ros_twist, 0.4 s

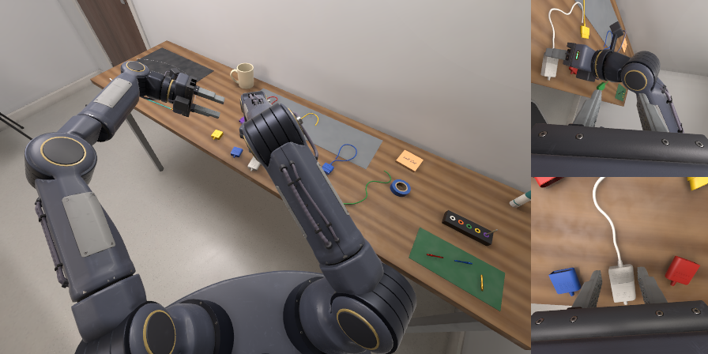R 621 -76 42, 2 -3 -100, -58 -82 1, 50. L 621 39 263, -18 -91 -38, -11 -37 92, 50. Camera 46 -11 709, 56 -9 -82, -16 -99 0

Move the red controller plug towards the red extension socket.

right_twist: {linear: {x: 0.162, y: -0.020, z: 0.014}, angular: {x: -0.24, y: -0.48, z: 0.28}}
right_gripper: {position: 0.050}
left_twist: {linear: {x: -0.090, y: 0.067, z: -0.002}, angular: {x: 0.00, y: 0.00, z: 0.00}}
left_gripper: {position: 0.050}
